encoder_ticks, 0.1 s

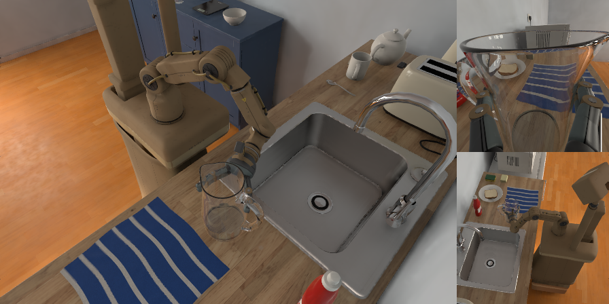R joints -17 58 90 -117 99 -153, 460 -113 140, 30 -94 -14, -95 -30 0, 106, tips 0 -65 121, 10 66 121, -10 66 121. Torso joints 509. Camera 742 -354 724, -49 45 -75, 69 72 -1
1858,2708,3073,719,3178,310,106,0,-65,121,10,66,121,-10,66,121,509

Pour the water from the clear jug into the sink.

1858,2708,3073,719,3178,310,106,0,-62,123,10,62,123,-10,62,123,509
